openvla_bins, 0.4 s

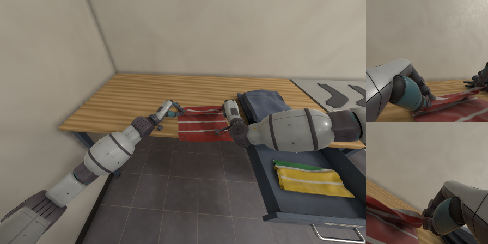R 253 -78 747, 6 -8 99, 4 -100 -9, 0, tips 18 53 153, 32 63 155, 7 62 153. L -11 -61 735, 73 13 67, -8 99 -11, 0, tips 18 -52 154, 29 -63 155, 5 -64 155. Base. Head 5 45. Camera 1330, 0 -71 -71

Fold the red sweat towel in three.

127 126 126 130 129 129 0 128 128 128 128 128 128 128 128 128 128 125 127 130 132 134 0 128 128 128 128 128 128 128 128 128 128 128 128 128 128
